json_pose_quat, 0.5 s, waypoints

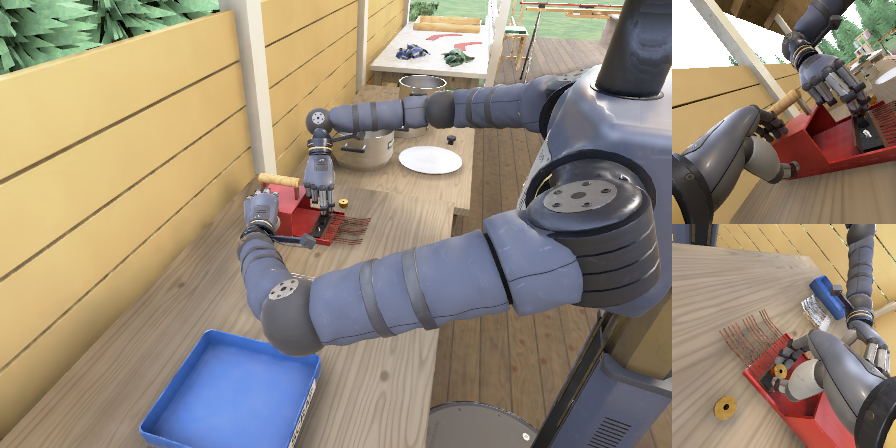R 563 -183 43, 0 3 -100, -45 89 3, 19, tips 15 29 124, 24 62 125, 6 63 125, -10 43 56, -22 42 51. L 650 -67 67, 35 -63 -69, -32 61 -72, 48, tips 15 -15 124, 21 -78 125, 4 -78 125, -12 -79 122, -28 -81 109. Base. Camera 157 630 628, 35 -74 -57, -91 -42 0
{"right": {"position": [0.563, -0.183, 0.043], "rotation": [0.002, -0.230, 0.973, 0.016], "gripper": 0.019, "thumb": [0.015, 0.029, 0.124], "index": [0.024, 0.062, 0.125], "middle": [0.006, 0.063, 0.125], "ring": [-0.010, 0.043, 0.056], "little": [-0.022, 0.042, 0.051]}, "left": {"position": [0.650, -0.067, 0.067], "rotation": [0.102, -0.223, 0.893, -0.378], "gripper": 0.048, "thumb": [0.015, -0.015, 0.124], "index": [0.021, -0.078, 0.125], "middle": [0.004, -0.078, 0.125], "ring": [-0.012, -0.079, 0.122], "little": [-0.028, -0.081, 0.109]}, "base": [0.000, 0.000, 0.000]}

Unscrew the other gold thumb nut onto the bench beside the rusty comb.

{"right": {"position": [0.565, -0.184, 0.047], "rotation": [0.004, 0.058, 0.998, 0.010], "gripper": 0.031, "thumb": [0.015, 0.022, 0.124], "index": [0.025, 0.071, 0.125], "middle": [0.006, 0.071, 0.125], "ring": [-0.010, 0.042, 0.057]}, "left": {"position": [0.650, -0.066, 0.052], "rotation": [0.094, -0.227, 0.899, -0.364], "gripper": 0.033, "index": [0.020, -0.077, 0.125], "middle": [0.004, -0.058, 0.120]}}
